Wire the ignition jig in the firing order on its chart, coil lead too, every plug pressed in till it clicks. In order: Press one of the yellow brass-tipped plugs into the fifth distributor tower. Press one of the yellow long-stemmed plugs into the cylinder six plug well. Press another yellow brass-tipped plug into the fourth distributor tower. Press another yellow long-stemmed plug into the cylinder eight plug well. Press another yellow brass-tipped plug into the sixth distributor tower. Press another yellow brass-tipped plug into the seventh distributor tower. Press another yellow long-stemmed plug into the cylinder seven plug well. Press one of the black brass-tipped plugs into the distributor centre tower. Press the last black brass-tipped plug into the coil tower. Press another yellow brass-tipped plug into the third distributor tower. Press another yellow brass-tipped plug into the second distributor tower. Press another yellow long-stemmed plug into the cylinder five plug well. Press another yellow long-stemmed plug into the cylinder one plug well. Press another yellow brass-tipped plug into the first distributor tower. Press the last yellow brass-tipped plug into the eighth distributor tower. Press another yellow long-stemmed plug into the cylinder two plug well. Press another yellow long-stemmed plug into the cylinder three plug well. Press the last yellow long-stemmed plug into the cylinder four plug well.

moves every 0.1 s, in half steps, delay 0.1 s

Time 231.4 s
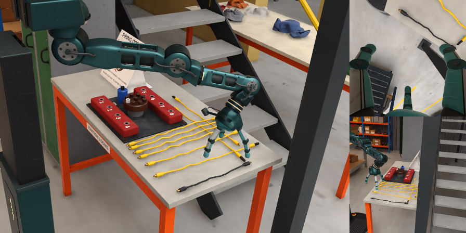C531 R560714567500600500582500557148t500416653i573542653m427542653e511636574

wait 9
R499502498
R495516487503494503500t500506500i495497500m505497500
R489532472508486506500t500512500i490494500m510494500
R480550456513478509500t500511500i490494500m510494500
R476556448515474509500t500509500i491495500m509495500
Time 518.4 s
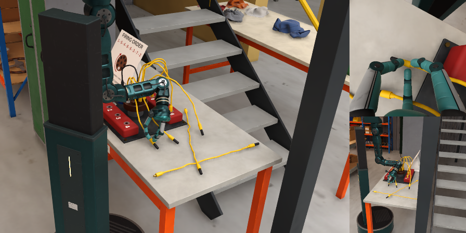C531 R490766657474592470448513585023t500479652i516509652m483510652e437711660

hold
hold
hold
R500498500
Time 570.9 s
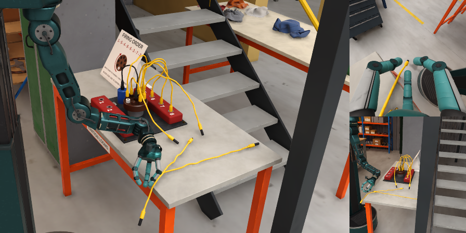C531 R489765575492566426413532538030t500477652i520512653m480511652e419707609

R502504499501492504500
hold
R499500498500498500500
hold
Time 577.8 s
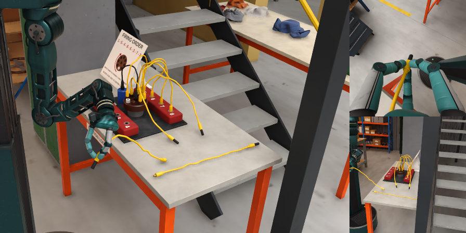C531 R449716549488582444437537568010t500487651i511506651m488507651e390711604

R512512600521492501500
R516522601522486498500
R514526602522482498500
R510530601520478499500
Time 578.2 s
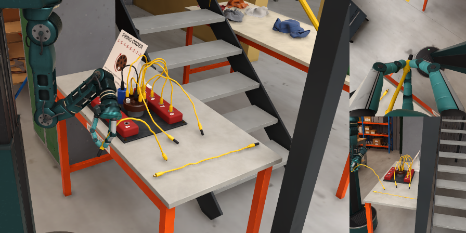C531 R450718569491589454432528568010t500487651i511506651m488507651e391711602

R506532600520478499500
R499532599522476498500
R493532601523476500500m529482477
R485530601521474501500m529482477
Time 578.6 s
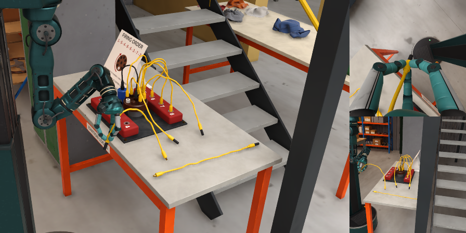C531 R451724590498594466422520559010t500487651i511506651m488507651e388710600

R478528599521474503500m529482477
R472528596521474503500m529482476
R465528596521474503500m529482476
R458526594522474505500m529481477
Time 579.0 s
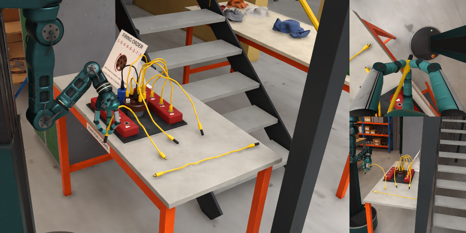C531 R446730610502598479412512546010t500487651i511506651m488507651e386710595

R452524591522472505500m529481477
R447520590522472505500m529481477
R442518587520474505500m529481477
R439512584520474507500m529481477
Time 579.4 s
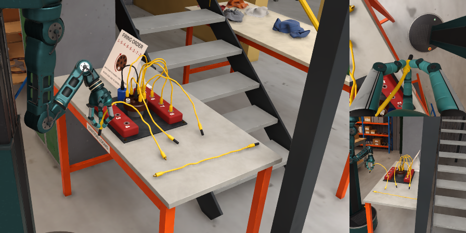C531 R436734629502600493404504529010t500487651i511506651m488507651e387709590

R437508583522474507500m529481477
R435502583524476506500m529481477
R433498582524478506500m529481477
R434490581524478506500m529481477
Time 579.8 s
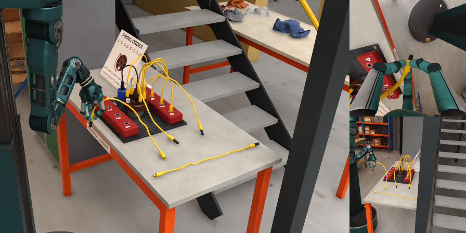C531 R423735646499600507401498512010t500487651i511506651m488507651e392710588

R434486581524480506500m529481477
R437482583526484506500m529481477
R437478583526486504500m529481477
R439474582524486504500t500524485i470483475m530483476
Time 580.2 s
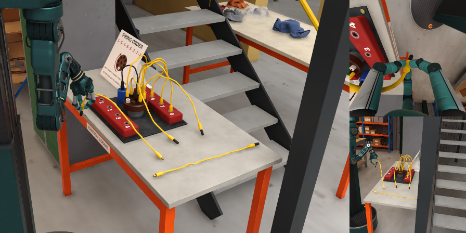C531 R410732663494597523400494498010t500487651i511506651m488507651e396710593

R441472582522488505500
R445472583522492505500
R448472586522496505500
R455472588519500503500
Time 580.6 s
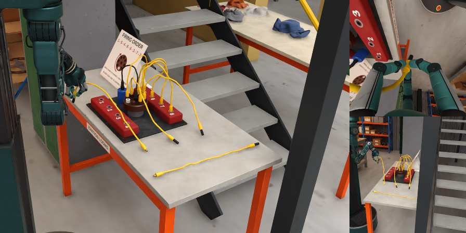C531 R398726680489592537401493490010t500487651i511506651m488507651e396711603

R462474593515502502500
R476482597511508501500
R489492600508512500500
R507504599503518495500
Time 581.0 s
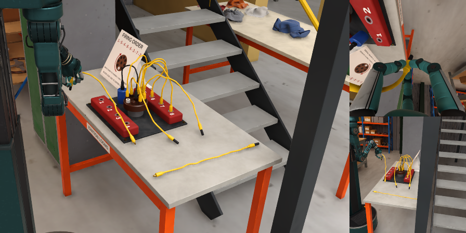C531 R391721700490588546401492493010t500487651i511506651m488507651e392709618

R525514597498520492500
R542524588492522492500
R554530579489522490500
R559538567487522489500
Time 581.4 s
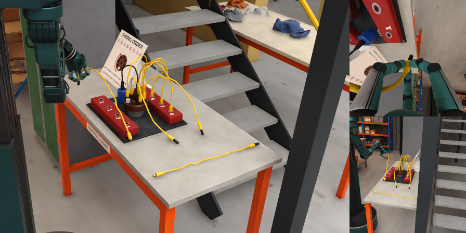C531 R397725719501590544400497507010t500487651i511506651m488507651e389704635

R562542556484518488500
R561548544482514486500
R559552534484510486500
R545552523484506488500
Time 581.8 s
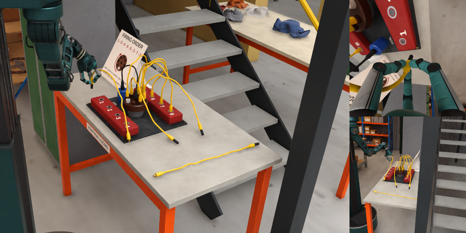C531 R410734730513594532402507519010t500487651i511506651m488507651e391697649

R533546514487502491500
R517534508490498494500
R507526504493498496500
R502516501497498497500
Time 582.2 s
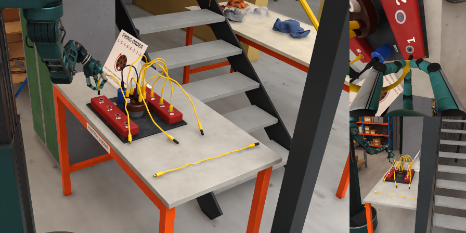C531 R416743733519595524403514519010t500487651i511506651m488507651e392692656

R501508502499498498500
R500502500
hold
hold
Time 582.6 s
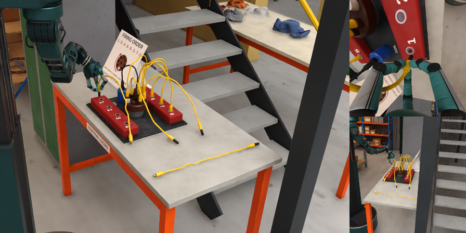C531 R416745733520595523403516518010t500487651i511506651m488507651e392691657

hold
R508506498498500501500
R513512495496502501500
R515516496
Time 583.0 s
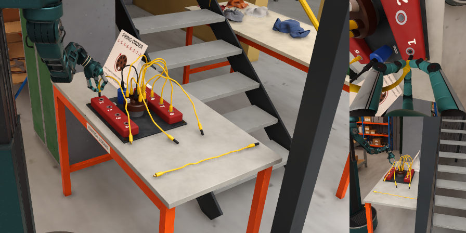C531 R417746733519595522403516518010t500487651i511506651m488507651e392691657

R512514497498500501500
R506514498
R501514498
R499512498
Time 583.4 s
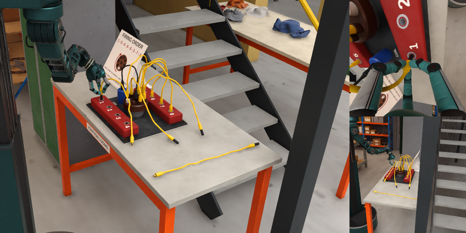C531 R419749733519596521403515518010t500487651i511506651m488507651e393691658

R499510498
R500506500
hold
hold
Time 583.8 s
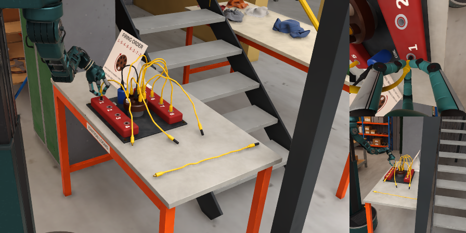C531 R419750732519596521403516518010t500487651i511506651m488507651e393691658

hold
R500502500
R500506500
R500510500
R499514498
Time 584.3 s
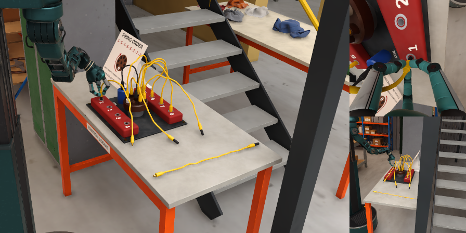C531 R419751733519596521403516518010t500487651i511506651m488507651e393690658

R499516498
R499520498
R500520500
R500520500
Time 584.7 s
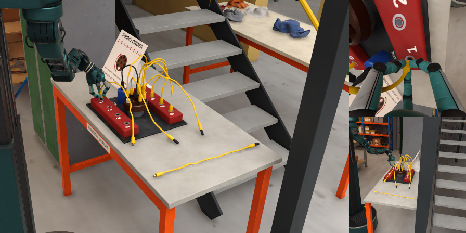C531 R419753733519596522403516518009t500487651i510506651m488507651e393690658

R499524498
R499528498
R502530499
R502526499
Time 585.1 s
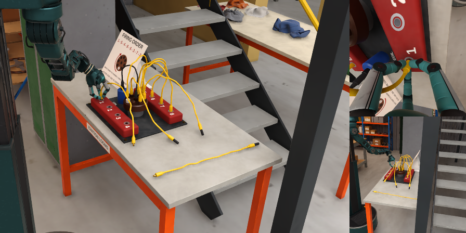C531 R419756733520596522403516518009t500487651i510506651m488507651e393689659

R499522498
R499520498498500501500
hold
hold
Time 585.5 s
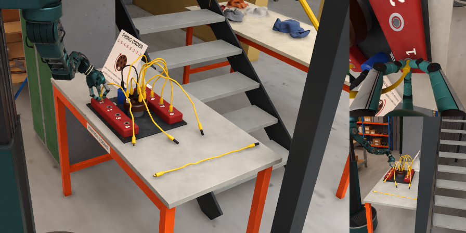C531 R419757733520596522403516518009t500487651i510506651m488507651e393689660

hold
hold
hold
hold
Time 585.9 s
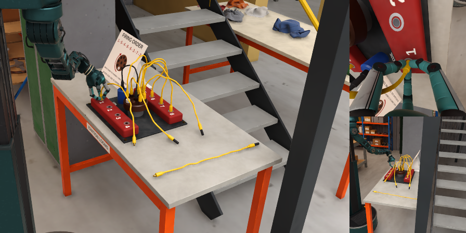C531 R419757733520596522403516518009t500487651i510506651m488507651e393689660

hold
hold
hold
hold
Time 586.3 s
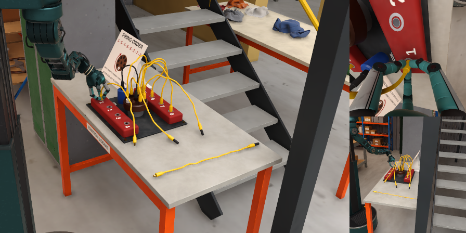C531 R419757733520596522403516518009t500487651i510506651m488507651e393689660

hold
hold
hold
hold
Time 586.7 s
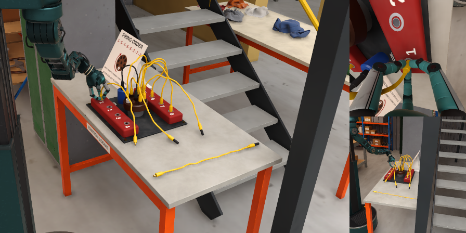C531 R419757733520596522403516518009t500487651i510506651m488507651e393689660

hold
hold
hold
hold
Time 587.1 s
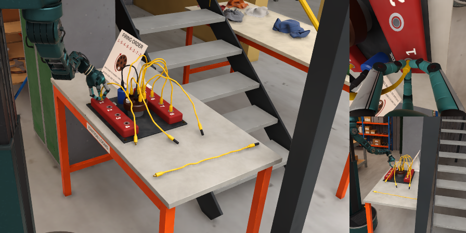C531 R419757733520596522403516518009t500487651i510506651m488507651e393689660

hold
hold
hold
hold
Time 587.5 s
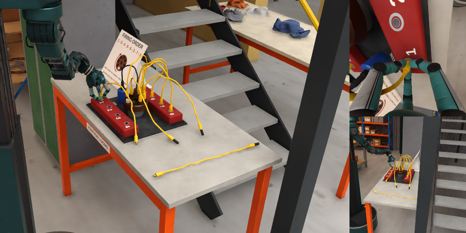C531 R419757733520596522403516518009t500487651i510506651m488507651e393689660

hold
hold
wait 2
R501514498t500522487i473484479m528484480
R499508498t500511494i485491490m516491490
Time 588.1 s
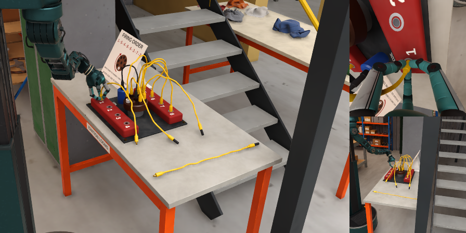C531 R419757733520596522403516518009t500487651i510506651m488507651e393689660

R499504498t500497500i501501499m501500499
R499502498t500491502i508505502m494504502
R501500498t500491502i509505502m493504502
R501498498t500492502i508505502m493504502
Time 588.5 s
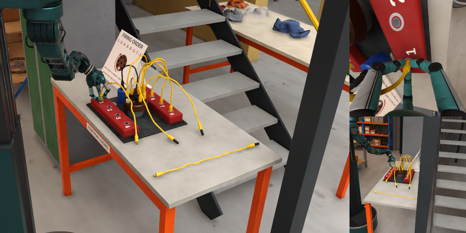C531 R419757733519596521403516518015t500484651i513507651m486508651e393689659

R497488495i503502501m497502501
R492478492t500497500
R486464487m501500500
R485454481t500500499
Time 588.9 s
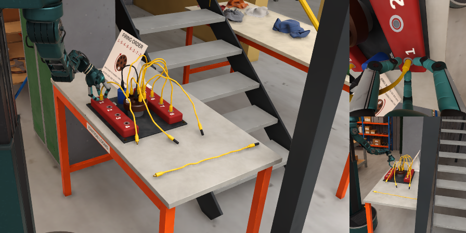C531 R418754732519596521403516518030t500476653i520511653m480512653e393691658

R482450478
R482450478i501500500m499500500
R482448480
R485446481
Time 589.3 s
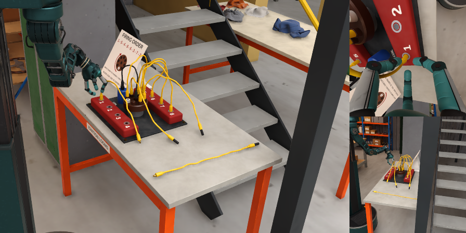C531 R415744728519596521403516518029t500476652i520511653m481511653e392694653

R486446485t500501500
R488450487
R491460488
R494472491
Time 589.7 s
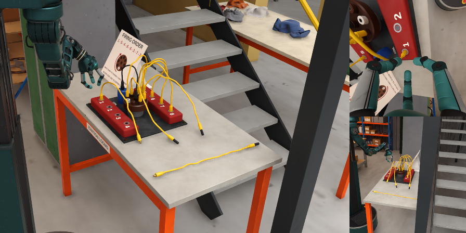C531 R411733724519596521403516518030t500476652i520512653m480512653e390696651

R495484495
R498492499
hold
hold
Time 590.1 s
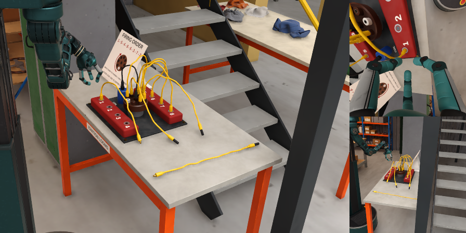C531 R410729723519596521403516518030t500477652i520512653m480512653e390695651

hold
R516484506502504499500
R535468514504510499500
R560454517504514499500
R580452514504518499500
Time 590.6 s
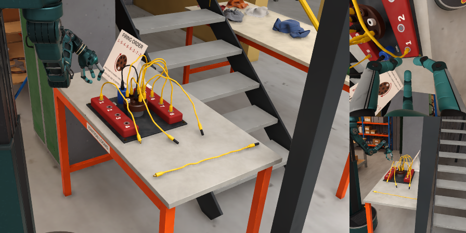C531 R414726724520596521404516521030t500477652i520512653m480512653e391694653

R594456504501520498500
R599468491499522498500
R596480473496522499500
R592492457494522500500
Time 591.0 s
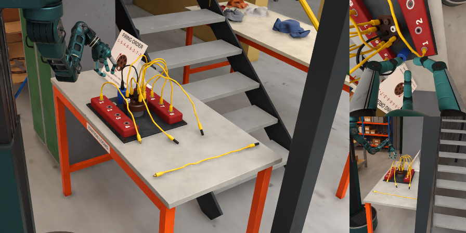C531 R432717725524595519407516534030t500477652i520512653m480512653e399690659

R584506443489520499500
R575520431487516497500
R565528423485514498500
R555534417484514500500
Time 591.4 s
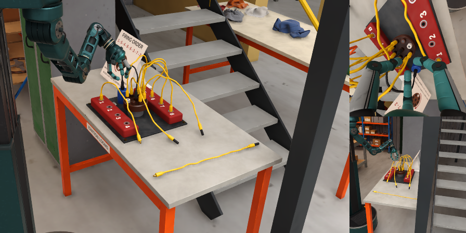C531 R450718714526596510413519546030t500477652i520512653m480512653e407691657

R548538415484514502500
R548542415484514502500
R549544417486516504500
R549546419487520505500
